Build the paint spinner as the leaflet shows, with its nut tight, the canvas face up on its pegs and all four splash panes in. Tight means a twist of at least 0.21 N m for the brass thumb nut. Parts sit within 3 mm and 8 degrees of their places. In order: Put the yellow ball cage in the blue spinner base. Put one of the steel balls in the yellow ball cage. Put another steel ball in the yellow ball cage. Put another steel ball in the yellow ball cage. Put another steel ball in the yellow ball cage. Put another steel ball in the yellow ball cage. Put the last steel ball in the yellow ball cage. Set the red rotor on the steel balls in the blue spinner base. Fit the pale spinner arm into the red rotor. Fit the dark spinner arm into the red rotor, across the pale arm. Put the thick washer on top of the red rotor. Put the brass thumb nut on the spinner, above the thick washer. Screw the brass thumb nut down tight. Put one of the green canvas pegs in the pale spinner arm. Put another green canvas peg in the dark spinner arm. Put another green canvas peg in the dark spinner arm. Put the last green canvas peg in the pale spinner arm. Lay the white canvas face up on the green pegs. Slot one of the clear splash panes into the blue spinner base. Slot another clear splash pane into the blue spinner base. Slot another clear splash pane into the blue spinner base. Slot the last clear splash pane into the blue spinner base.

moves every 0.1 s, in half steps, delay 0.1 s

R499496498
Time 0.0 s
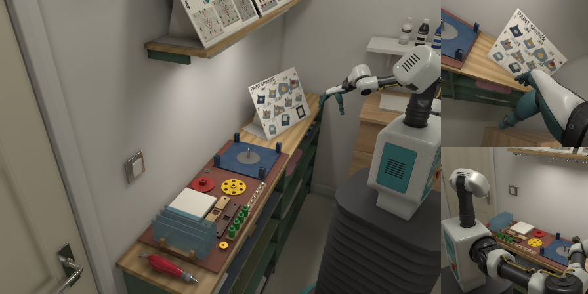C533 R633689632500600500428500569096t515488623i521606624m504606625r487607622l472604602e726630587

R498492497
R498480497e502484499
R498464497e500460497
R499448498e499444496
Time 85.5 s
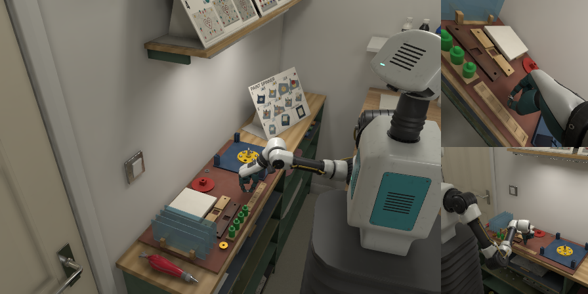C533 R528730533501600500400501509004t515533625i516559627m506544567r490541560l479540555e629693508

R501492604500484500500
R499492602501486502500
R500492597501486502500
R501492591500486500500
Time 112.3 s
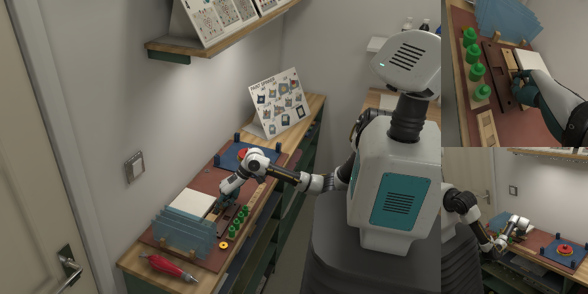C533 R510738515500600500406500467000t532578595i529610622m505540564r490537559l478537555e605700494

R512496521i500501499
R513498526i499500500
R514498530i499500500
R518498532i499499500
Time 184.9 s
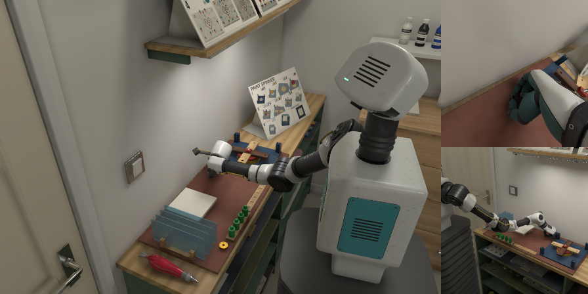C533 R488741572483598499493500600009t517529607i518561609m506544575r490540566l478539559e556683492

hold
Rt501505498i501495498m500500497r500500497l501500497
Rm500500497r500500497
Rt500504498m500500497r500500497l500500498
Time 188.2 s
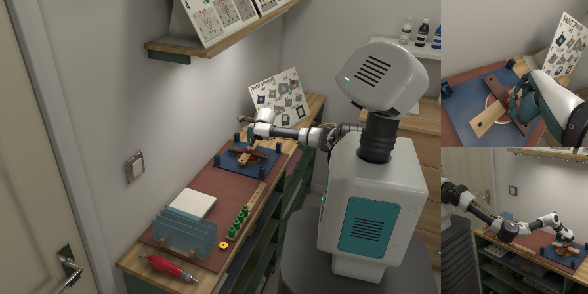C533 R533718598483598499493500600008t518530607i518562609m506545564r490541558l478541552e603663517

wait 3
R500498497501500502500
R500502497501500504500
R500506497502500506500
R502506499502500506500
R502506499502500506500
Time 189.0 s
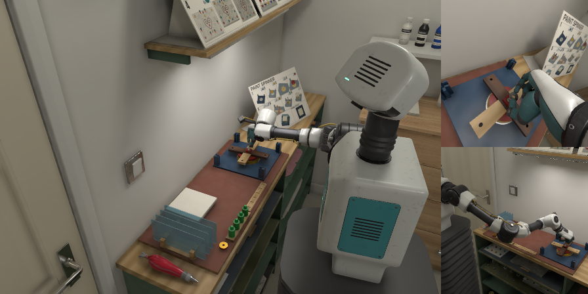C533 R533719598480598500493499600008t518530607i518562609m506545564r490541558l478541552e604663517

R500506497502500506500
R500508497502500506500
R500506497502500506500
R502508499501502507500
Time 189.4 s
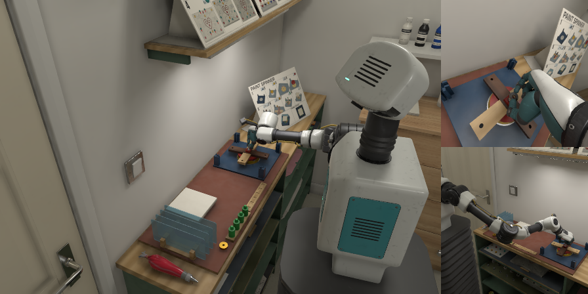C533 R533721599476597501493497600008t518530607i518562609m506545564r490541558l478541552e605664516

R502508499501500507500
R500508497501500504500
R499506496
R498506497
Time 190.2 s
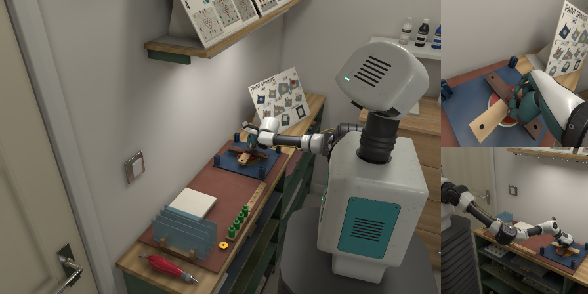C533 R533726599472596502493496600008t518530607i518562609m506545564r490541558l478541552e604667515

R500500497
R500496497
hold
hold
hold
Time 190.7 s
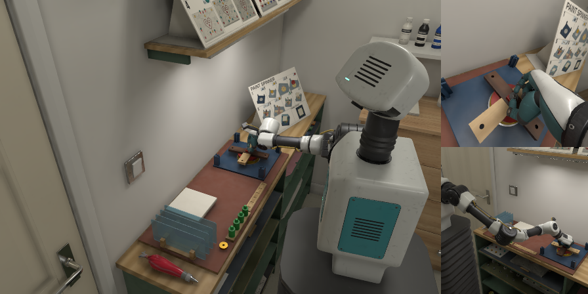C533 R533727599472596502493496600008t518530607i518562609m506545564r490541558l478541552e604668514

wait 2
Rt500502499i500496498r500501500
Rt500501500i500499500r500501500
Rt500498500i500502500r500499500
Rt500496500i500504500r500499500
Rt499493500i499508499m500500501r500499501l500500501
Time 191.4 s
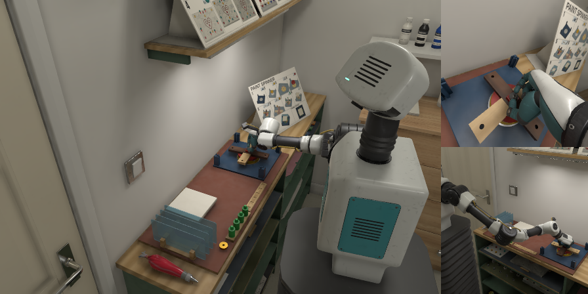C533 R533726599472596502493496600009t518530607i518562609m506545564r490542558l478541552e604668514

Rt499495500m500499505r500500503l500500503
Rm500499507r500500504
Rt500500499m500499507l501498505
R500492497m500500505r500500502l501498503
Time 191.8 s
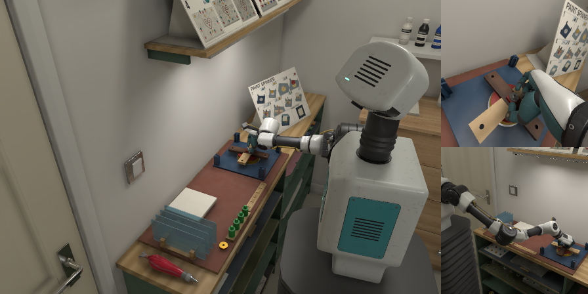C533 R533727599472596502493496600019t517523607i517570608m506544569r490541561l478541555e604668514

R500482497r500500502l501499503
R500470497r500500502l500500502
R500460497m500500501r500500502
R502454496r500500502
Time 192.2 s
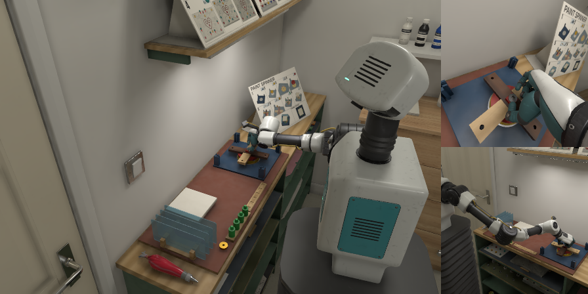C533 R533724599471596502493496600018t517524606i517570608m506544574r490541564l479539559e605666515

R499456496
R499464496
R500480497
R500490497r500499501
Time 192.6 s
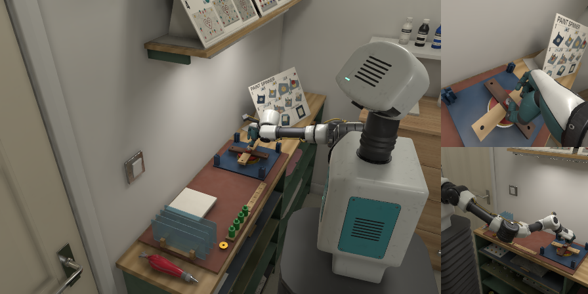C533 R533716599471596502493496600018t517524606i517570608m506544574r490541565l478539559e609658519

hold
hold
B500501500
B500507498
B499516496
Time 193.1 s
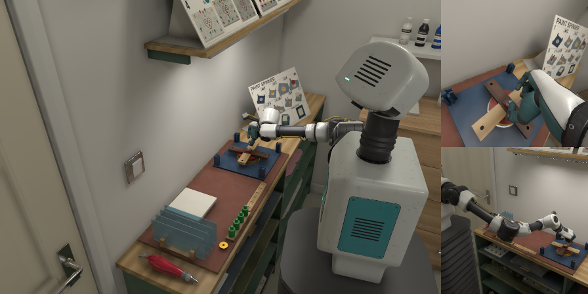C533 R533715599472596502493496600018t517524606i517570608m506544574r490540566l478539559e609657519

B498526493
B498536491
B498545489
B498552487
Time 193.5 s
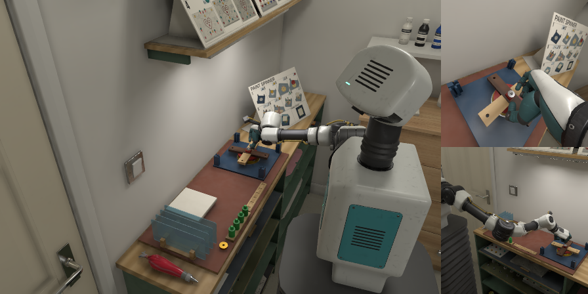C533 R534716590472596502495497600018t517524606i517570608m506544574r490540566l478539559e610656509

B498557485
B498562484
B497566483
B497568482
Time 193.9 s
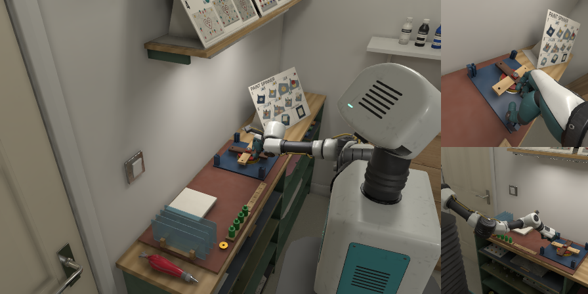C533 R536715568472596503499496600018t517524606i517570608m506544574r490540566l478539559e608657484

B497567483
B498567483
B498563484
B498558485
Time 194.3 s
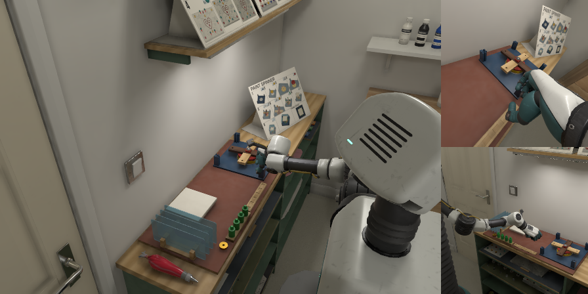C533 R538715542472596505504496600018t517524606i517570608m506544574r490540566l478539559e605657455

B497551487
B498544489
B498535491
B499526493
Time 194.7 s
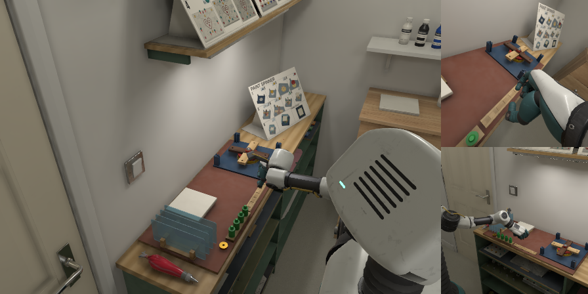C533 R538715522472596506508496600018t517524606i517570608m506544574r490540566l478539559e601657432

B499516496
hold
hold
hold
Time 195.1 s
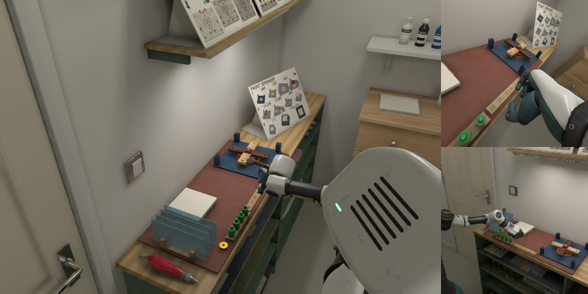C533 R538715515472596506510496599018t517524606i517570608m506544574r490540566l478539559e600658424

hold
hold
hold
Rt505503502i499504502m500500502
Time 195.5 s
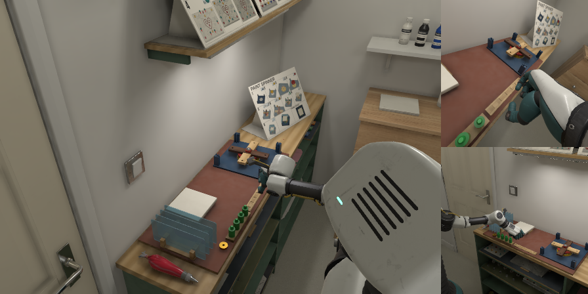C533 R539715516472596506510496599018t517524606i517570608m506544574r490540566l478539559e601657424

Rt528517503i499519509m499501517r500498506l500500501
Rt545536495i502546506m497533547r498510535l499501519
Rt542552480i507560491m498587539r494553553l492526542
Rt517557469i508545483m499603504r493597527l483570532
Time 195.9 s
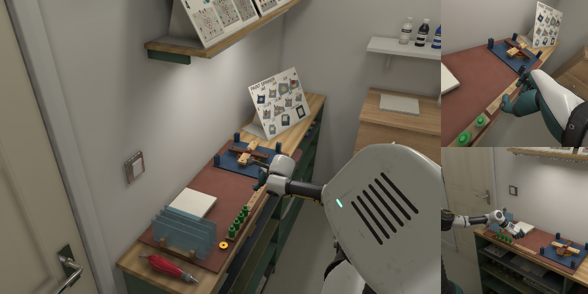C533 R538715515472596506510496599016t547540610i516594617m505548600r490538580l478538565e600657424

Rt493545472i508524484m501571478r495590492l483576506
Rt486525483m501519488r500540485l488548486
Rt493508494i503501499m501500500r500510492
Rt497496506i502491509m500475516r501489508l498504496
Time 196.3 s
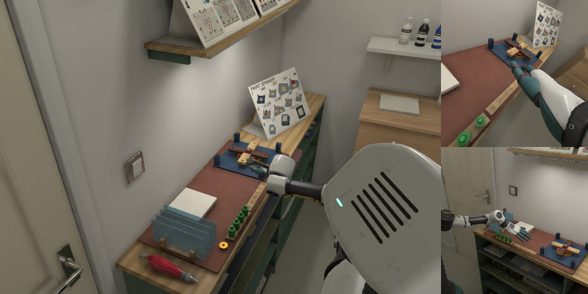C533 R538715515472596506510496599030t561600576i526642599m504649606r483638605l461615593e601657424

Rt492489514i502482515m500421511r503445515l503476513
Rt484483517i502478516m501399471r506406487l513433506
Rt478481515i501479513m501430443r506420447l518423472
R500496497t483490506m501476453r503463444l512452454
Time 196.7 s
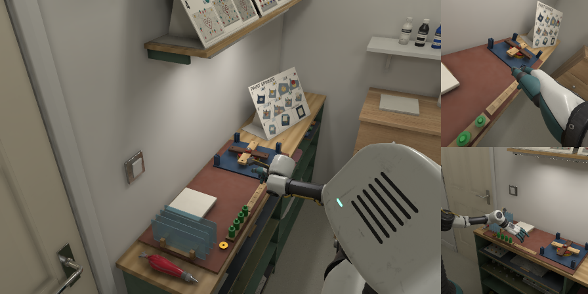C533 R538715515472596506510496599000t550591589i529624614m505563616r487574618l466585604e601657424

Rt490496501i500493503r501495471l507489463
Rt497498498i500497501m500500493r500500493l503500488
Rt500497500m500501495r500501495l501501495
R496498488
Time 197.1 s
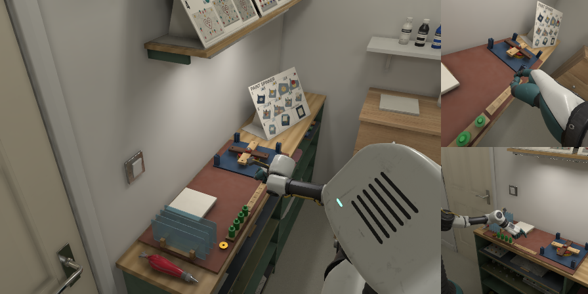C533 R538715515472596506510496599000t533581594i529610621m506540568r490537563l478537557e601657424

R487498474500498497500t500498500m500500498r500500498l500500498
R479500458498496494500r500500499l500500499
R473502443498496491500
R466504428498496491500
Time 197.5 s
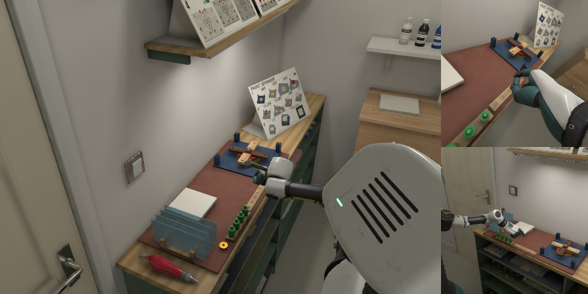C533 R536716511474596505508497600000t533578594i529610621m506540564r490537559l478537555e602656424

R460506414497494490500
R455506408499492488500
R452506403497492487500
R451506406497492487500
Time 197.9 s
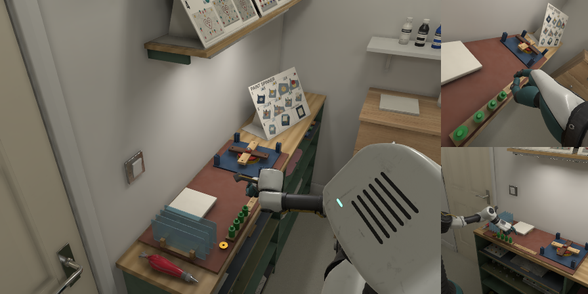C533 R528718494481598504504497600000t533578594i529610621m506540564r490538559l478538554e604660421

R451508406497492487500
R454508409499492488500
R456506415499492488500
R460506424499494488500
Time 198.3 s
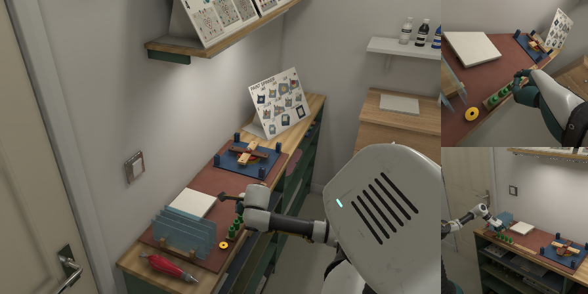C533 R519719475490599502499498600000t533578594i529610621m506540564r490538559l478538554e597678411

R464506432498494491500
R469508438498496491500
R473508447499496493500
R478512456501496494500
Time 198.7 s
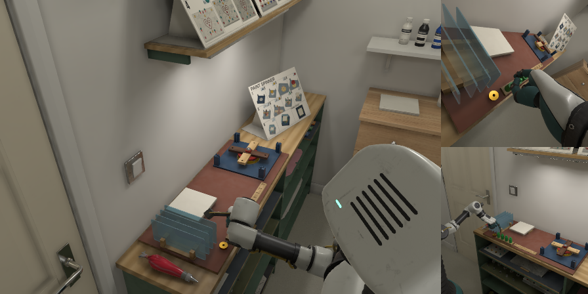C533 R512721460497600501495499600000t533578594i529610621m506540564r490538559l478538554e585692397

R485518468499498496500
R491520482
R495518491
R499514496500498500500
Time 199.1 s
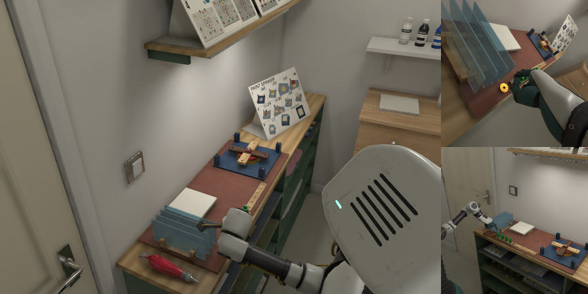C533 R509725453500600500493500600000t533578594i529610621m506540564r490538559l478538554e578698389

hold
R499498498
hold
hold
hold
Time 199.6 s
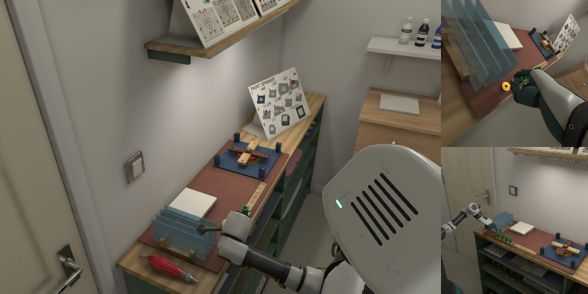C533 R509727453500600500492500600000t533578594i529610621m506540564r490538559l478538554e578698388

hold
hold
R497498500
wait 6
R502510499
R503524498
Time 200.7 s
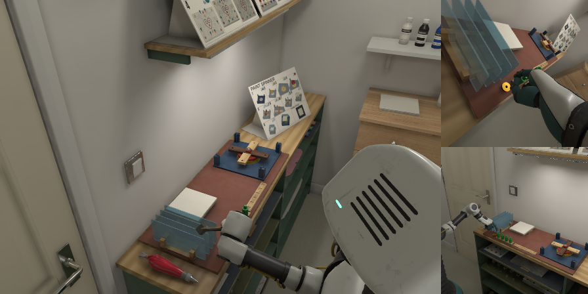C533 R508727453500600500492500600000t533578594i529610621m506540564r490538559l478538554e578698388

R503532498
R500530497
R499526498500502500500
R499522498
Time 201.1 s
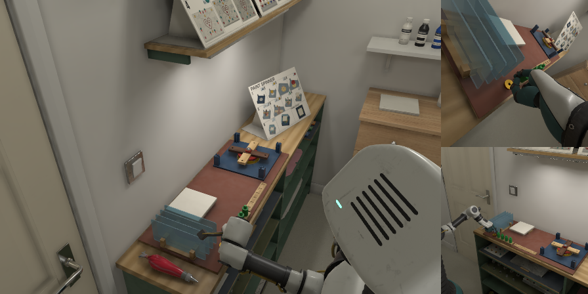C533 R509733453500600500492500600000t533578594i529610621m506540564r490538559l478538554e579699386

R499516498
R500512497
R501504494
R500500490
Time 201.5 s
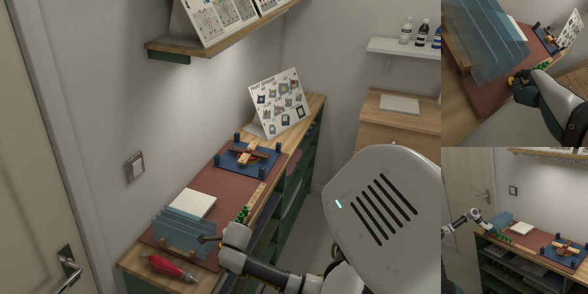C533 R509738453500600500493500600000t533578594i529610621m506540564r490538559l478538554e578700384

R499496486
R499496483
R499496480
R500498477
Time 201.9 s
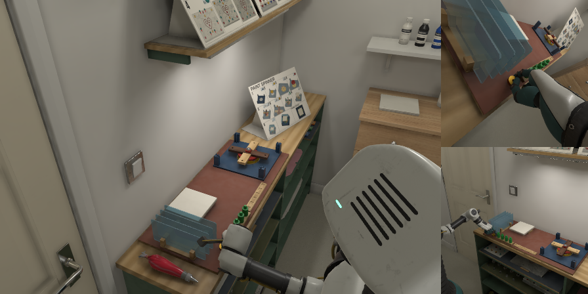C533 R509738451500600500493500600000t533578594i529610621m506540564r490538559l478538554e578700382

R498498478
R499498483
R498496491
R500494500
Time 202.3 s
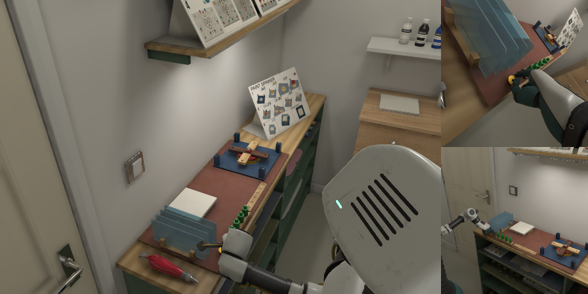C533 R509738447500600500493500600000t533578594i529610621m506540564r490538559l478538554e578701379

hold
hold
hold
R499486498
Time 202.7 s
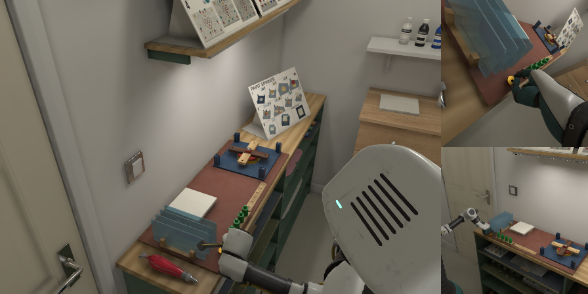C533 R509738447500600500493500600000t533578594i529610621m506540564r490538559l478538554e579701379

R499476498
R499468498
R499468498
R499478498
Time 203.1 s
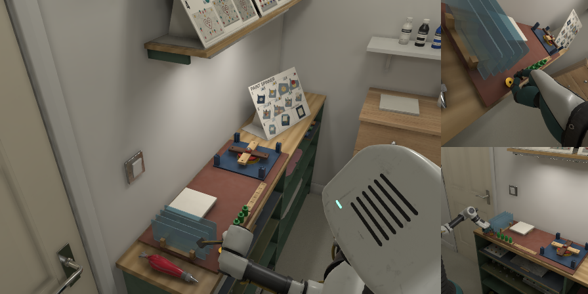C533 R509734447500600500493500600000t533578594i529610621m506540564r490538559l478538554e579701380

R499490498
R499496498
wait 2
Rt500494509i499499501m500499505
Rt496470526i497498502m500499522r500500501
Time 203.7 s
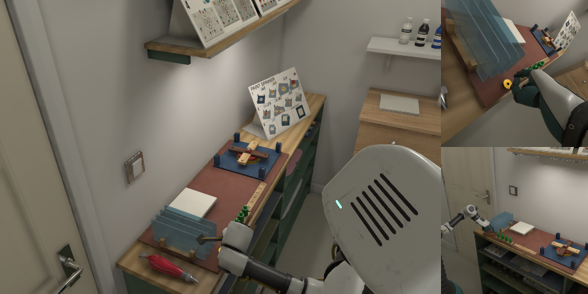C533 R509731447500600500493500600000t533578594i529610621m506540564r490538559l478538554e578701381

Rt491442531i496497502m500526552r500501503l501500502
Rt485426519i496496502m500559553r500502506
Rt486442504m501557533l501501504
Rt491466496m501534508
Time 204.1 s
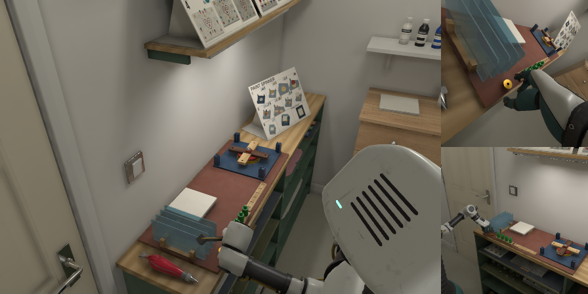C533 R509731447500600500493500600049t524522627i525607623m505565618r490538562l479538556e578701381

Rm501517499r500501502
Rm500510499
Rl500501501
Rm500502500
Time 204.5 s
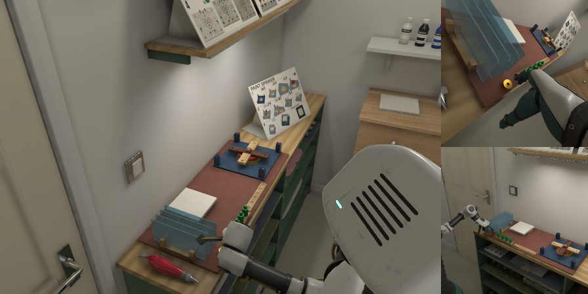C533 R509731447500600500493500600096t515489623i524606624m506605625r490540566l479539559e578701381

hold
Rt500504501i500497501m500497500
R497494502502502499500t500516501i500484501m500488500
R495492507502506499500m500488500
R492490509500510500500t500512500i500489500m500488500
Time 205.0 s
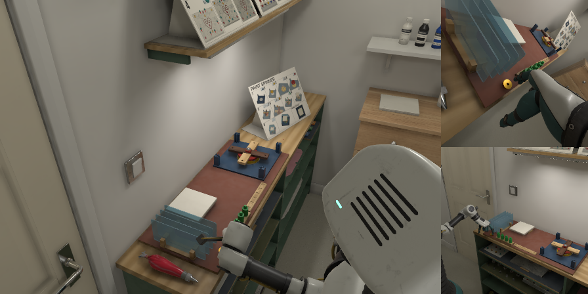C533 R509731447500600500493500600091t515495624i524599626m506601625r490540566l479539560e578701381

R493490511500510500500t500512500i500488500m500488500
R493488513500512500500t500514500i500488500m500488500
R491486515500514500500t500513500i500489500m500488500
R490486516500514500500t500503500i500495500m500489500
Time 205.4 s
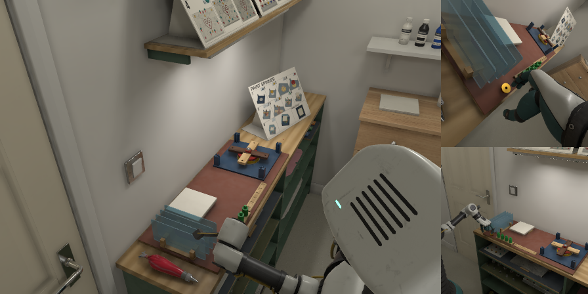C533 R508729450500600500501500600055t515513625i524581625m506585625r490540566l479539560e574700383

R491488515500512500500t500502500i500495500m500495500
R493488513500512500500t500498500i500499500m501500500
R493490511500512500500t500504499i500497499m500499499r500500499l500500499
R492490509502510499500t499500500i500499500m500499500r500500501l500499500
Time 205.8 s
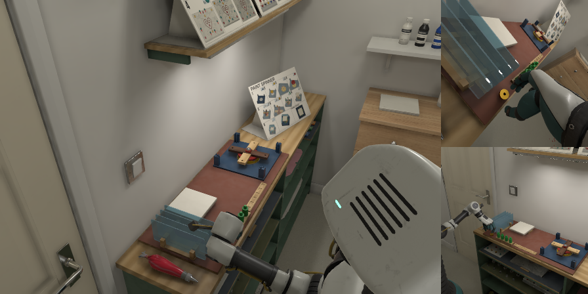C533 R506727453500600500510500599043t515518625i524574625m506576625r490540566l479539560e569700385

R493492508502508499500t500504500i500498500m500497500r500500499l500500499
R495490507500506500500t500500501i500500501m500500501r500500499l501500500
R497492505500506500500t500503500i500499500m500499500r499500500
R498494504500504500500t499500500i500501500r500500501
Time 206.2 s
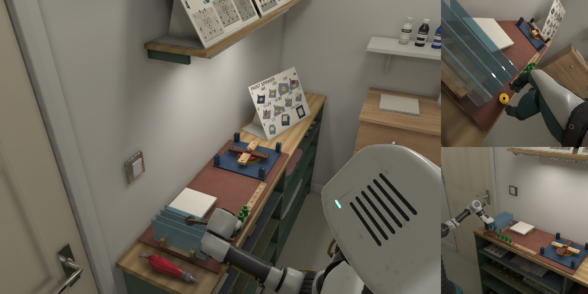C533 R505726456500600500517500599038t515520625i524573625m506574625r490540565l479539559e565699387

hold
Rt500499500
hold
hold
R499510498
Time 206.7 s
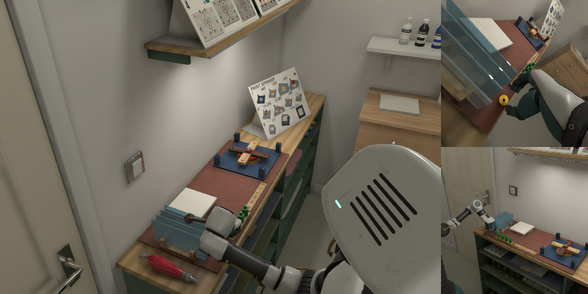C533 R504726456500600500519500598039t515520625i524573625m506574625r490540566l479539559e564699387

R497524500
R497532500
R499532498
R499528498
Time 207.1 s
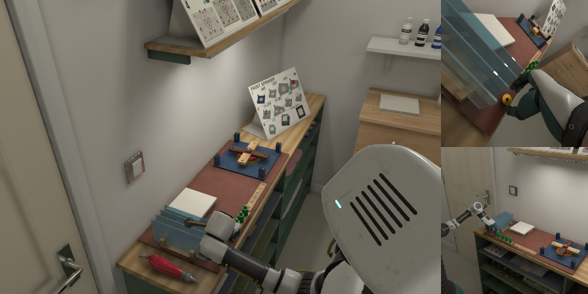C533 R504731457500600500518500598039t515520625i524573625m506574625r490540566l479539559e564699386

R500522497
R500516497
R500512497
R499506498
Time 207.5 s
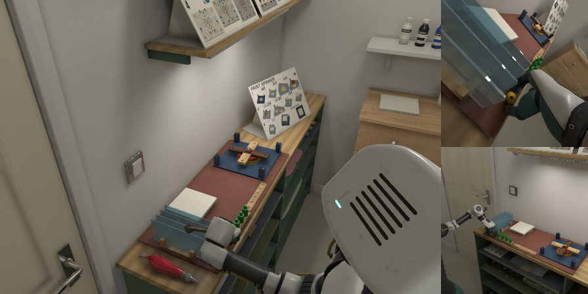C533 R504736457500600500518500598039t515520625i524573625m506574625r490540566l479539559e564700385

hold
hold
Rt500506500i500495500m500495500
hold
Ri500495500m500495500
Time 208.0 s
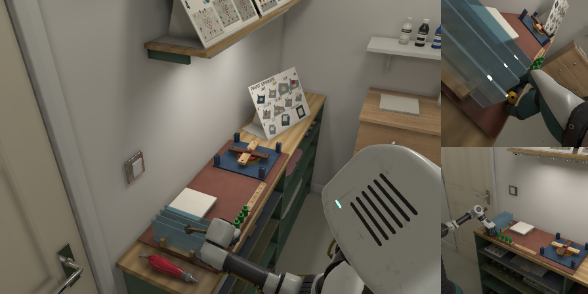C533 R504737457500600500518500598034t515522625i524571626m506571625r490540566l479539559e564700384

Rt500506500i500495500m500495500
Ri500495500m500495500
Rt500506500i500494500m500495500
Rt500503499i500498500m500499500
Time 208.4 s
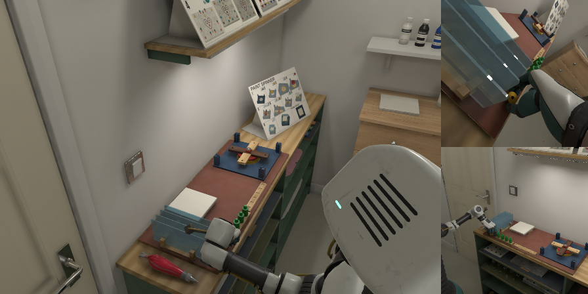C533 R504737457500600500518500598025t515525625i524566626m506565625r490540566l479539559e564700384

Rt501510498i499496499m500498499r500500499
Rt502517495i499494497m500495497r500500497l500500498
Rt502520494i499492497m500493497
Ri499491497r500500497l501500497
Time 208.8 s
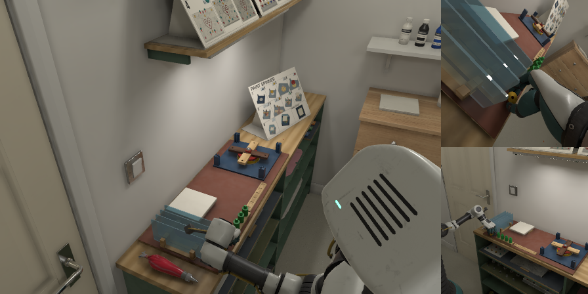C533 R504737457500600500518500598023t515527625i524565625m506565625r490540564l479539558e564700384

Ri498490497m499492497r500500497
Rr500500497l501501498
Rr500500497l500500498
hold
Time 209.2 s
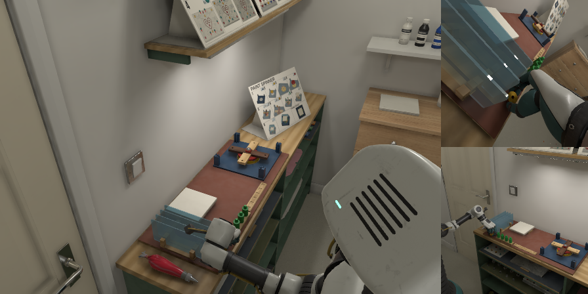C533 R504737457500600500518500598022t515528624i524565625m506565625r490540561l479540555e564700384

R500496497r500501497l500500498
R500486497
R499474498
R500460500r499501499l500501499
R500452500
